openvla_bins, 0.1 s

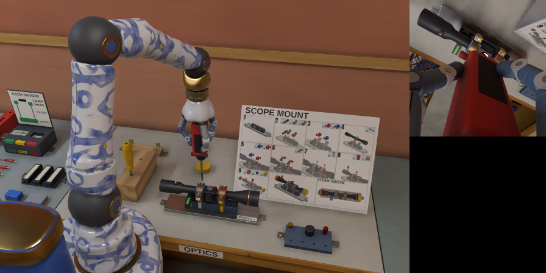R -14 18 1146, 3 83 55, 98 9 -19, 42, tips 0 -25 146, 26 18 146, -25 17 146. Base. Camera 915, -3 -82 -57

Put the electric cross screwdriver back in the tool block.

123 124 129 128 128 128 48 128 128 128 128 128 128 128 128 128 128 128 128
